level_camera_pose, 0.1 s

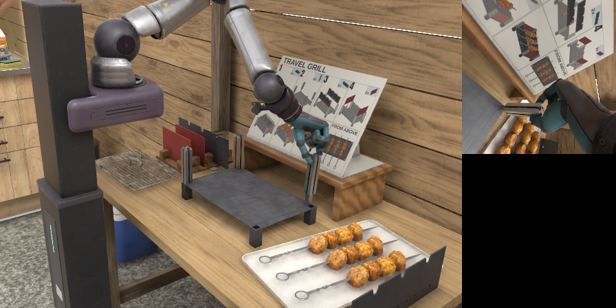R 237 489 1218, 26 91 -33, 79 0 61, 11, tips 16 26 124, 16 59 125, 7 45 63, -10 43 56, -22 42 51. Base. Camera 686, 1 37 93, 100 -2 0
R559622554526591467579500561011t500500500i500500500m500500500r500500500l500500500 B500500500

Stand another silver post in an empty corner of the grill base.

R560623554527591467579498561000t500514497i502486495r500499500l501499500
